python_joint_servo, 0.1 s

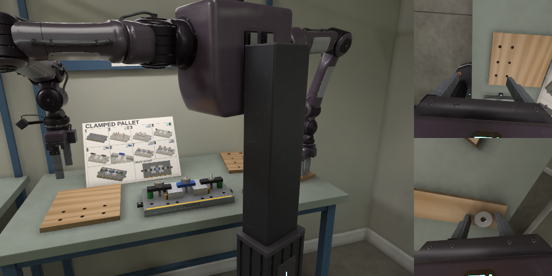R joints 54 101 -125 102 -19 -5 -103, 123 -525 33, 0 0 -100, 14 -99 0, 52. L joints 100 90 -112 117 -79 -6 2, 346 409 227, 0 0 -100, 91 -40 0, 102. Torso joints 921. Base. Camera -537 547 525, 76 -59 -27, -62 -79 -2
right.servo_j([0.941, 1.769, -2.187, 1.775, -0.334, -0.079, -1.801])
right.gripper.move(0.052)
left.servo_j([1.737, 1.570, -1.951, 2.035, -1.380, -0.097, 0.039])
left.gripper.move(0.102)
torso.move(0.921)
base.move(0.000, 0.000, 0.000)

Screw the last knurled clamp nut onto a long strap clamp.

right.servo_j([0.941, 1.768, -2.186, 1.773, -0.336, -0.078, -1.800])
right.gripper.move(0.015)
left.servo_j([1.737, 1.568, -1.951, 2.033, -1.379, -0.097, 0.039])
